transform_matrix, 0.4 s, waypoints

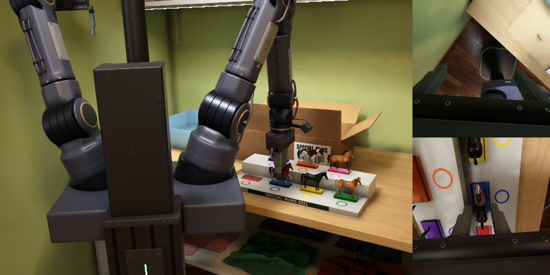R 212 -388 74, 0 -1 -100, -81 59 0, 31. L 458 264 504, 0 0 -100, 0 -100 0, 110. Base. Camera -997 -123 565, 95 -3 -30, -4 -100 -4
right matrix: -0.593 -0.805 0.000 0.212 -0.805 0.593 -0.005 -0.388 0.004 -0.003 -1.000 0.074; gripper: 0.031
left matrix: 1.000 0.000 -0.002 0.458 0.000 -1.000 0.001 0.264 -0.002 -0.001 -1.000 0.504; gripper: 0.110
base: 0.000 0.000 0.000

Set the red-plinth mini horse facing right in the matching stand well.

right matrix: -0.286 -0.958 0.007 0.242 -0.958 0.286 0.000 -0.400 -0.002 -0.007 -1.000 0.204
left matrix: 1.000 0.000 -0.001 0.457 0.000 -1.000 0.000 0.265 -0.001 0.000 -1.000 0.504
